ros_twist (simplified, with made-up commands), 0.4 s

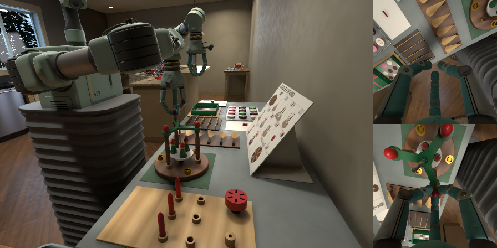R 390 20 208, 0 1 -100, -94 34 0, 13, tips 0 -14 146, 13 8 146, -13 7 146. L 423 297 322, 0 0 -100, -1 -100 0, 14, tips 0 15 147, 13 -8 147, -13 -8 147. Base. Camera 614 -660 401, -24 91 -33, 97 24 -4

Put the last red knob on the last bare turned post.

right_twist: {linear: {x: 0.000, y: -0.001, z: -0.005}, angular: {x: 0.00, y: 0.00, z: 0.00}}
right_gripper: {position: 0.000}
right_thumb: {thumb_x: 0.000, thumb_y: 0.000, thumb_z: 0.000}
right_index: {index_x: 0.000, index_y: 0.000, index_z: 0.000}
right_middle: {middle_x: 0.000, middle_y: 0.000, middle_z: 0.000}
left_twist: {linear: {x: 0.000, y: 0.001, z: 0.000}, angular: {x: 0.00, y: 0.00, z: 0.00}}
left_gripper: {position: 0.014}
left_thumb: {thumb_x: 0.000, thumb_y: 0.000, thumb_z: 0.000}
left_index: {index_x: 0.000, index_y: 0.000, index_z: 0.000}
left_middle: {middle_x: 0.000, middle_y: 0.000, middle_z: 0.000}
cmd_vel: {linear: {x: 0.000, y: 0.000}, angular: {z: 0.000}}
